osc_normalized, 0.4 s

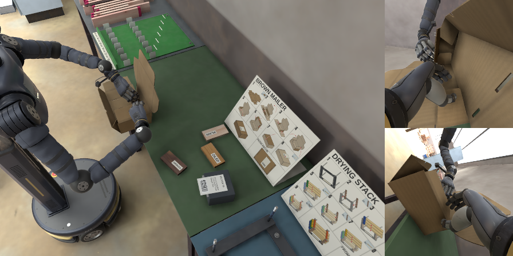R 513 -127 888, 49 56 -67, -24 83 51, 38, tips 15 21 125, 22 76 126, 4 73 126, -12 73 121, -28 75 110. L 529 31 843, 59 -31 -74, 25 95 -20, 41, tips 12 -16 123, 21 -72 125, 4 -72 125, -12 -73 122, -27 -74 109. Base. Camera 300 -1047 1933, 29 54 -79, 88 -48 0

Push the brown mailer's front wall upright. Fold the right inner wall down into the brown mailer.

[0.000, 0.000, 0.000, 0.000, 0.000, 0.000, 0.52, 0.000, 0.000, 0.000, -0.005, -0.016, -0.005, 0.000, 0.000, 0.000, 0.000, 0.000, 0.000, 0.000, 0.000, 0.000, -0.266, 0.103, 0.110, 0.001, 0.225, 0.357, 0.19, 0.017, -0.025, 0.002, 0.000, 0.000, 0.000, 0.000, 0.000, 0.000, 0.000, 0.000, 0.000, 0.000, 0.000, 0.000, 0.000, 0.000, 0.000]
